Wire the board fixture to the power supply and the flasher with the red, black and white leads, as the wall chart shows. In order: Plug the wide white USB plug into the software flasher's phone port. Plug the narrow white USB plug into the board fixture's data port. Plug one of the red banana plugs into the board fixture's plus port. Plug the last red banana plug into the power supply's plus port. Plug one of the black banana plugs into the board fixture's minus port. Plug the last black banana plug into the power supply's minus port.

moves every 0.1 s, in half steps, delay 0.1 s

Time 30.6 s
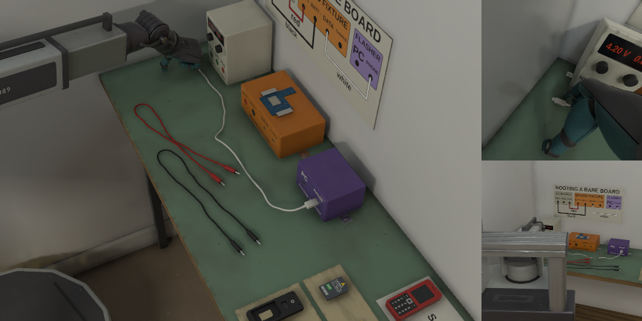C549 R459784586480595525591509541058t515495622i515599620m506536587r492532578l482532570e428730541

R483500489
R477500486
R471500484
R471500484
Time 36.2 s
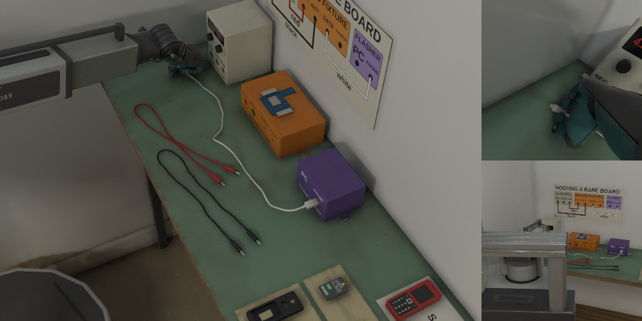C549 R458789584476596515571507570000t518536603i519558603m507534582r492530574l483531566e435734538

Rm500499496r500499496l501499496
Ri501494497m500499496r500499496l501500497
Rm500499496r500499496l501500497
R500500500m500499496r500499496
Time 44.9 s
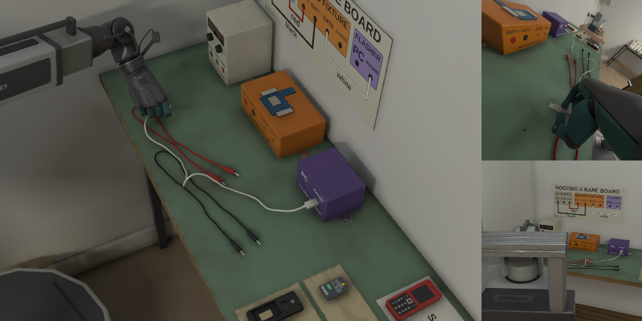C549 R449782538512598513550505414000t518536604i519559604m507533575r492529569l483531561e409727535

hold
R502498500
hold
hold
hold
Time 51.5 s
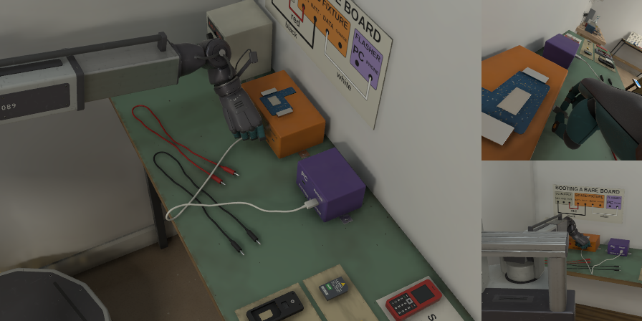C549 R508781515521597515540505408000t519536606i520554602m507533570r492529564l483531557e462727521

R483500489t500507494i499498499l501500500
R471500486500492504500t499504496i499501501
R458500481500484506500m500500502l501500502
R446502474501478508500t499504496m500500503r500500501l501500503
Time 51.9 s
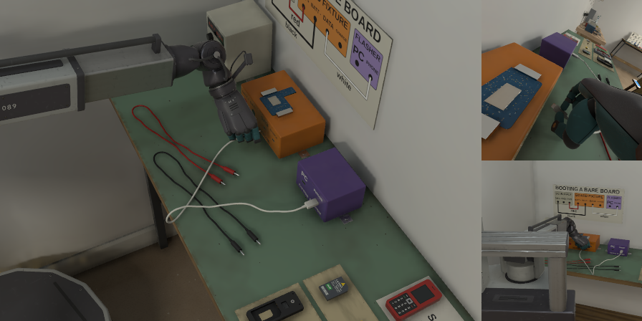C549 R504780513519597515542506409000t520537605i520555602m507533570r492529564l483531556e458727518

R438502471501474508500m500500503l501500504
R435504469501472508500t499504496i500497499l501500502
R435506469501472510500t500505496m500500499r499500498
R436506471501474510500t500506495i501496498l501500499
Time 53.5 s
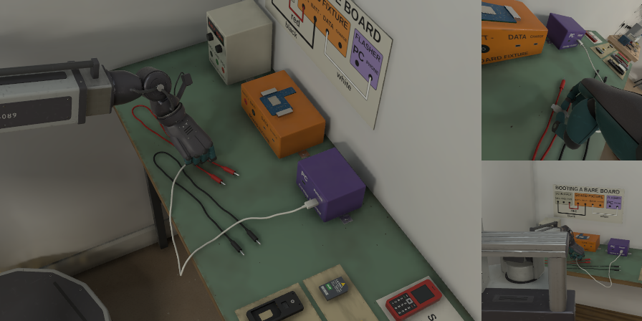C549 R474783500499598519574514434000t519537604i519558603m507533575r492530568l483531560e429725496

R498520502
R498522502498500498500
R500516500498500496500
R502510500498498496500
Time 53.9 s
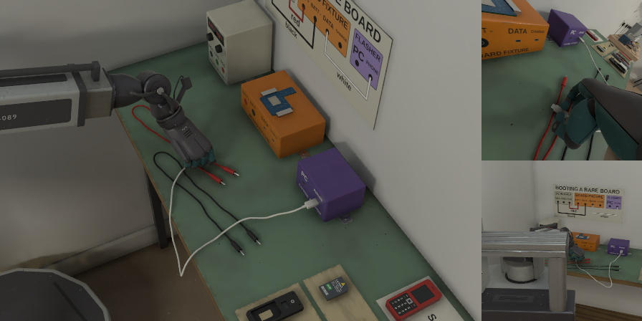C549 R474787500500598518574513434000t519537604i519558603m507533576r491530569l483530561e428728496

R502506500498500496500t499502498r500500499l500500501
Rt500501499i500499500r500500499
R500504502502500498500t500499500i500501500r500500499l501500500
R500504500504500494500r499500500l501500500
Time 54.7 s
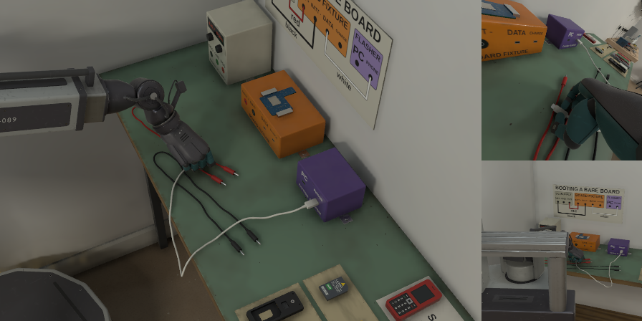C549 R474788500509597521575507434000t519535604i519559604m507534577r491530569l482530561e424731494

R500512500504500494500
R500510500
R500512500
hold
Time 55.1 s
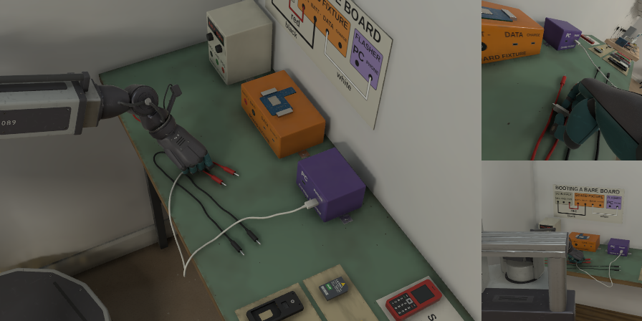C549 R473789499513596523575506434000t520533604i519560602m507534577r491530569l482530561e422732493

Rt499500501i500503503
Ri499503503
Ri499504504
R502510502t498497502i499506504
R502502500t497496502i498508505m500501504r500501503l500501505
R502496500i498509505m499502507r500500505
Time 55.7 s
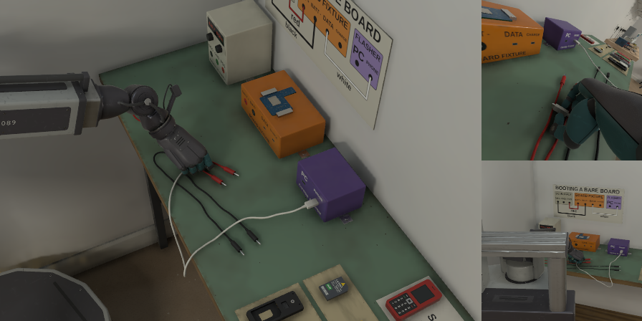C549 R473789499513596523575506434000t519532604i519561603m507534577r491530570l482530561e422732493

R506490498t497497501i498509505m499502507r500500505
R508488495t499500499i498508503m499501505r500501504
R508492495t501501499i500502500m500501503r500501503l500501502
R510498495i500497498m500501502r500501503l500501502
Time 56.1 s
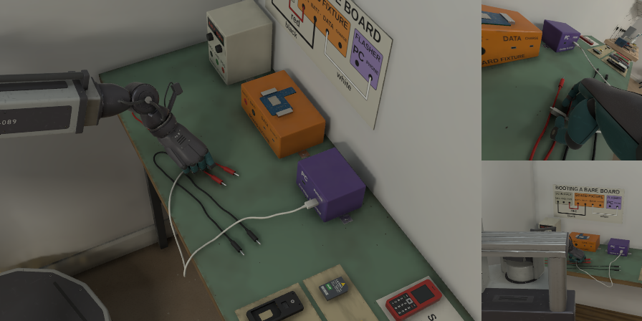C549 R474787498513596523575506434008t516530605i517570608m506535584r491530575l482531566e423730493

R510500495i501495497m500501502l500501505
R508500497
hold
hold
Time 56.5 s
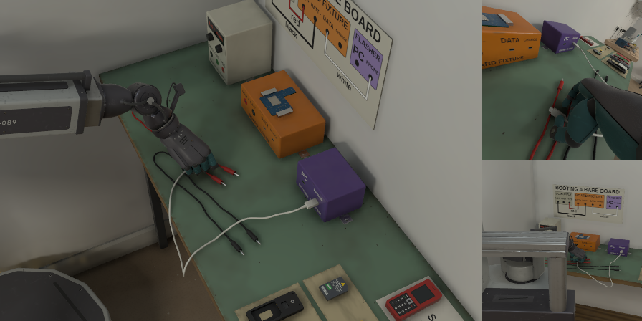C549 R476787498513596523575506434006t518530604i518565605m506536586r491531578l482532570e424730492

hold
R504502498
R508500495
R508500495t500501499
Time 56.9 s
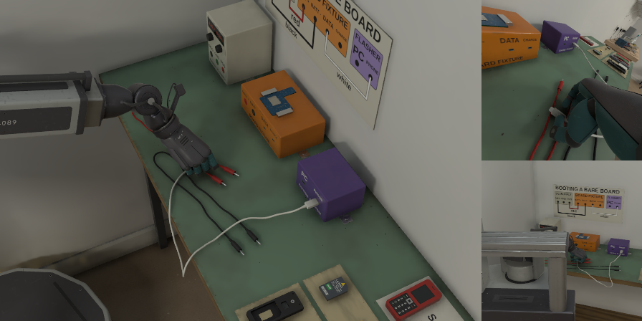C549 R476786497513596523575506434005t518530604i518565605m506536586r491531578l482532570e425730492

R508502495
hold
hold
Rt499500501
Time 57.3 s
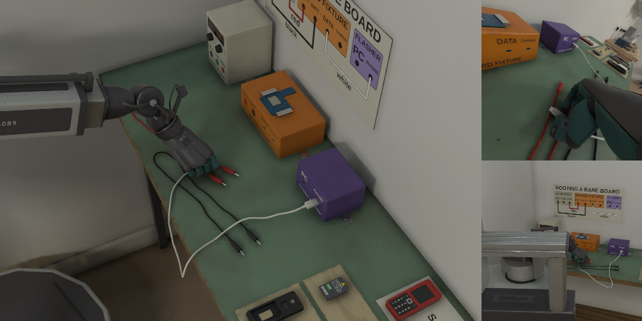C549 R477787496513596523575506434004t518531603i518565605m506536586r491531578l482532570e425730491

hold
Rt499499501
hold
hold
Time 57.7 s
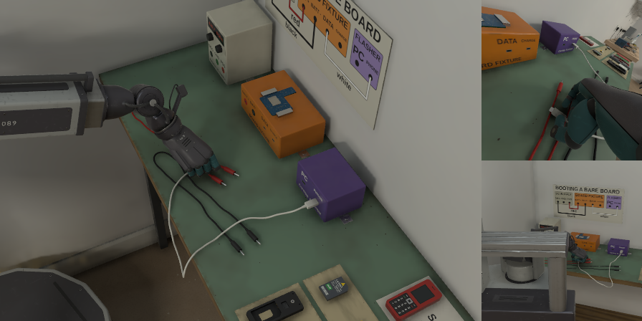C549 R477787496513596523575506434005t517531604i518565605m506536586r491531578l482532570e425730491

hold
hold
hold
Rt501500500
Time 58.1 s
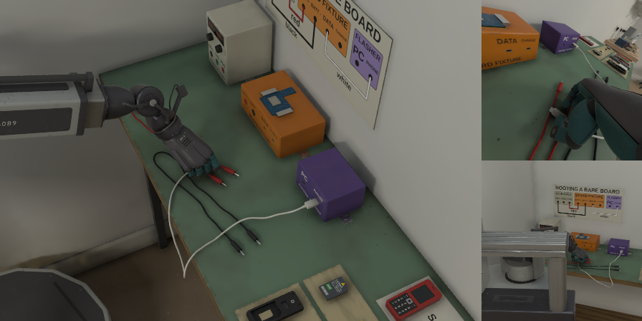C549 R477787496513596523575506434005t517531604i518565605m506536586r491531578l482532570e425730491

hold
hold
R498500504
R493500509
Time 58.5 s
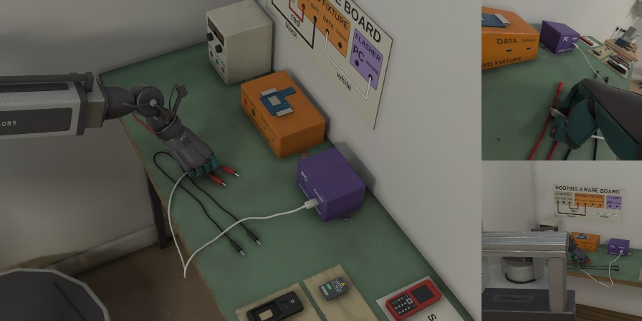C549 R477787496513596523575506434005t518530604i518565605m506536586r491531578l482532570e425730491

R489500511
R487500511
R487500509
R489500509
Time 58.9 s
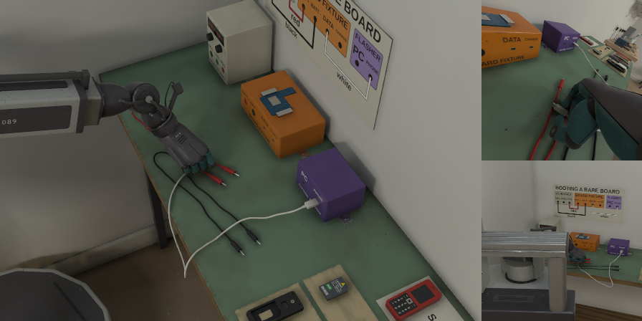C549 R474786499513596523575506434005t518530604i518565605m506536586r491531578l482532570e423730493

R490500507
R494500504
hold
hold
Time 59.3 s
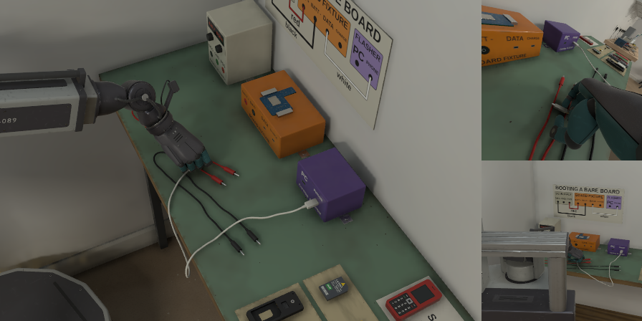C549 R472786500513596523575506434005t518530604i518565605m506536586r491531578l482532570e421730494

R498502504
R497502508
R495500510
R493500511
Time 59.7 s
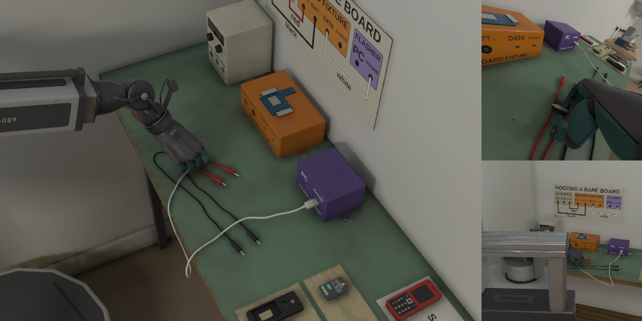C549 R471786501513596523575506434005t518530604i518565605m506536586r491531578l482532570e420730495

hold
hold
hold
hold
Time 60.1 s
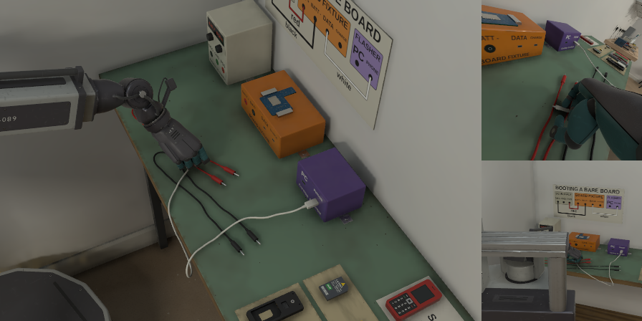C549 R470786502513596523575506434005t518530604i518565605m506536586r491531578l482532570e419730495

hold
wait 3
R504496496507496508500t500503500i501497500
R509492489513492517500t500502499i500499500
R517494483516490521500t500504498i500496498m500499498r500500497l501500499
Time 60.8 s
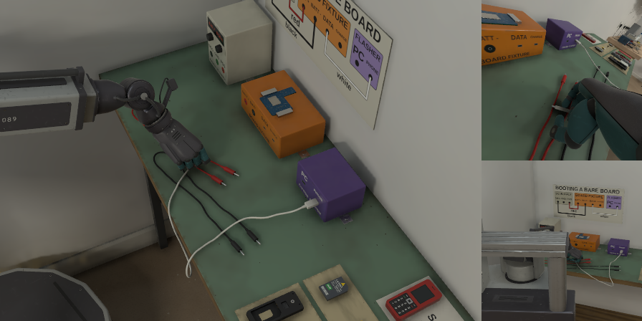C549 R471786501506596528576514437003t518532604i519563605m506536586r491531578l482532570e422728492

R521496480516488521500t500502500i500498500m500500501r500500499l500501501
R517498485511490513500t500500499i500498500m500500501
R511500491506494506500t500502499i501496499m500499498r500499497l500500499
R506502496t500500501i500499500m500501500r500500501l500500501
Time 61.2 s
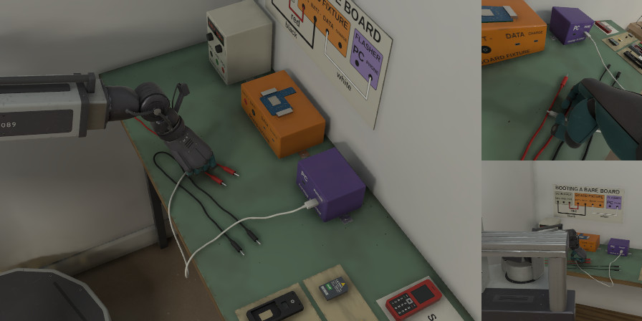C549 R473785498494593536578527444000t518534603i518561604m506536587r491531578l482532570e429726486

Rt500501500i500498499m500500499r500500499l501500500
Rt500499501i500502501m500501502r500500501l500500502
R502500502
hold
hold
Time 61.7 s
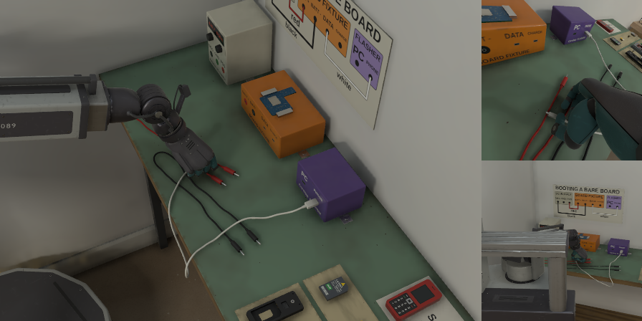C549 R474785498494593537578527444000t518534604i519561604m506536587r491531578l482532570e430726484

R502502500500498502500
R500504502500496502500
R500504502
hold
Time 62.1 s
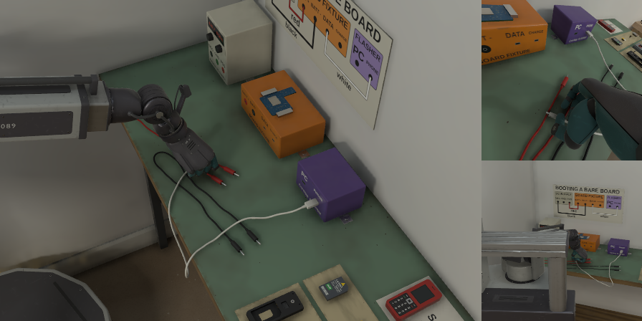C549 R474786498492593537579528446000t518534604i519561605m506536587r491531578l481532571e430726484

R502504500500498500500
R502506502500496500500
R498504504500494500500i499501500
R492502507
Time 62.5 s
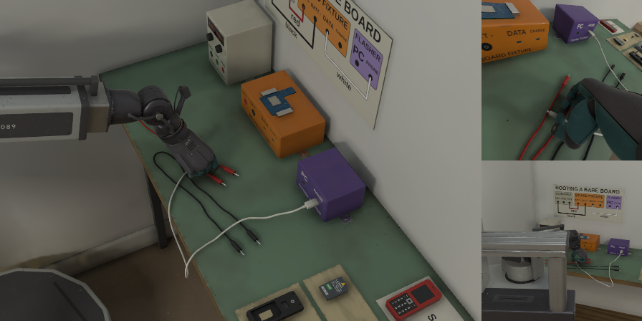C549 R474786498492593537580528447000t518534603i519561605m506536587r491531578l481532571e430727484

R490502507500498500500t499499501
R492504507
R492506507
R494506506
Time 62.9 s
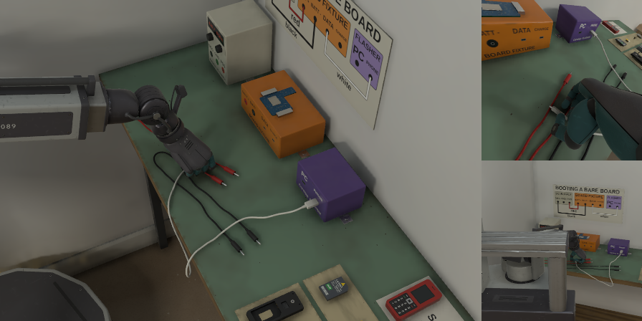C549 R472786499491593536581528449000t517534604i518562605m506536587r491531578l481532571e429727485

R494504504
R496504504
hold
R500502502
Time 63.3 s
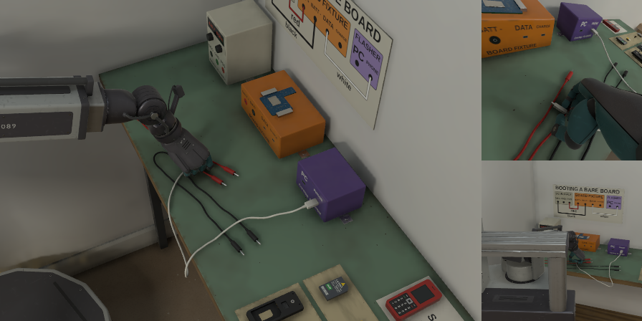C549 R470787500491593536581528449001t517534604i518562605m506536587r491531578l481532571e427728485

hold
hold
hold
hold
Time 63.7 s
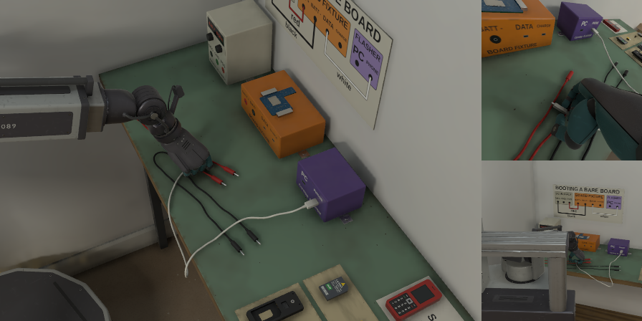C549 R470788500491593536581528449001t517534604i518562605m506537587r491531578l481532571e427728485

hold
hold
hold
R502502500491504489500
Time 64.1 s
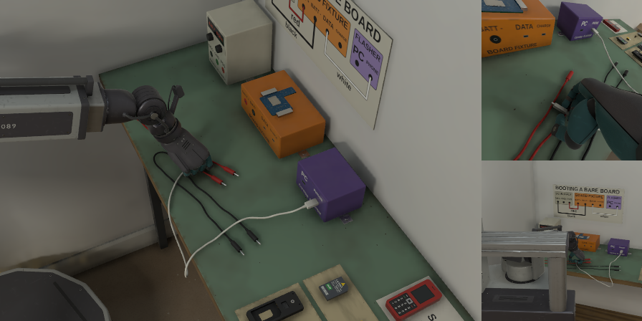C549 R470788500491593536581528449001t517534604i518562605m506537587r491531578l481532571e427728485

R504504498484508477500
R504506500480510475500
R506506502480512477500
R504504502487508485500
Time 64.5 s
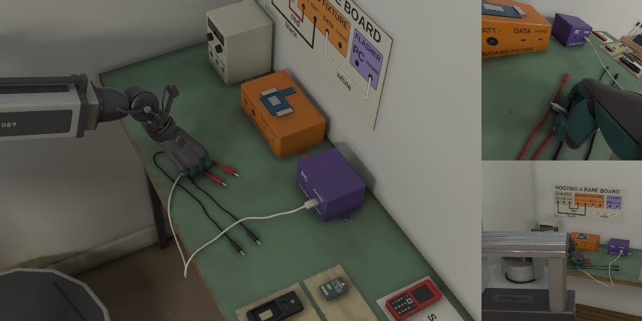C549 R471788499505596527581512443000t517534604i518562604m506537587r491531578l481532571e422730490

hold
hold
Rt501502500i500499500
Rt501505500i501496499
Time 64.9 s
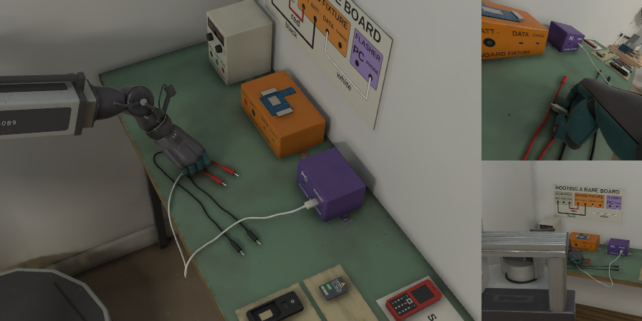C549 R472789499512597521579503439000t517534604i518562604m506537587r491531578l481532571e420732493

hold
Ri500496499
Rt500503500i500496500
Ri501496500
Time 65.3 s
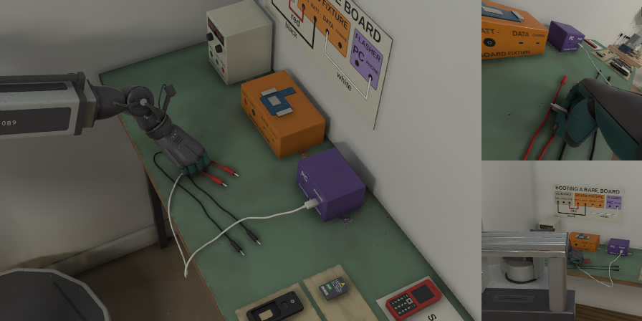C549 R472789499512597521579503439000t518537604i519558603m506536587r491531578l481532571e420732493

Rt500500499i500499500
Rt500503497i501496497m500499498r500500497l501500498
Rt500506496i501494496m500498496r500499496l502499496
Rt500507497i501493496m500498496r500499496
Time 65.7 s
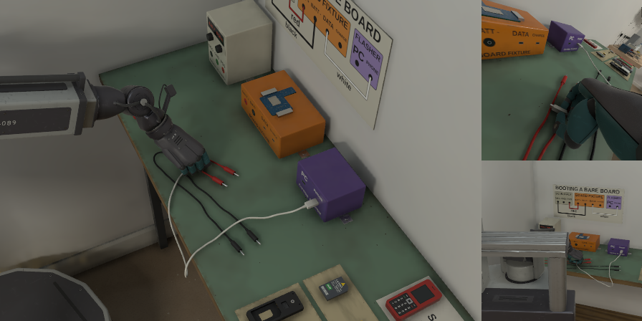C549 R472789499512597521579503439000t518537604i519556603m506536586r491531577l482532570e420732493

Rm500498496r500499496l502500496
Rt501507497m500498496r500499496l502500496
Rm500498496r500499496
Rm500499496r500499496l501499496
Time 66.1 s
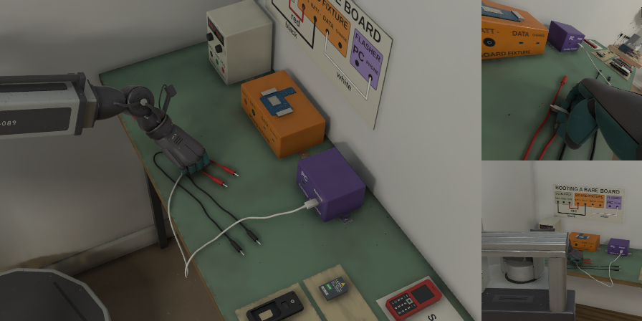C549 R472789499512597521579503439000t517538604i519555603m507534581r492530573l483531564e420732493

Rm500499496r500499496l500499496
Rm500499496r500499496
Rm500499496r500499496l500500497
R502496500m500499496r500499496
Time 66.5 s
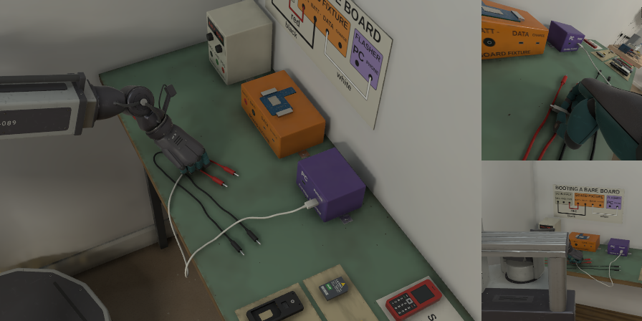C549 R472789499512597521579503439000t517538604i519555603m507532577r492529569l483530560e420732493

R502492500
R502484500m500500497r500500497l500501499
R502478502
R502480502
